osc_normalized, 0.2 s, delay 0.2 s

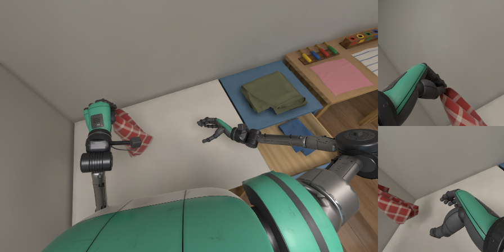R 428 -182 988, 11 95 -30, 99 -12 0, 80, tips 14 -1 124, 21 95 125, 4 95 125, -12 95 121, -28 95 107. L 488 117 1241, 73 -6 -68, -67 6 -74, 0, tips 13 -41 125, 21 -48 125, 2 -49 126, -13 -46 122, -28 -49 109. Base. Camera 45 -62 1714, 51 -8 -86, -30 -95 -9

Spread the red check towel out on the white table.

[0.000, 0.000, 0.000, 0.000, 0.000, 0.000, -0.68, 0.000, 0.000, 0.000, 0.000, 0.000, 0.000, 0.000, 0.000, 0.000, 0.000, 0.000, 0.000, 0.000, 0.000, 0.000, 0.000, 0.000, 0.000, 0.000, 0.000, 0.000, 1.00, 0.000, 0.000, 0.000, 0.000, 0.000, 0.000, 0.000, 0.000, 0.000, 0.000, 0.000, 0.000, 0.000, 0.000, 0.000, 0.000, 0.000, 0.000]
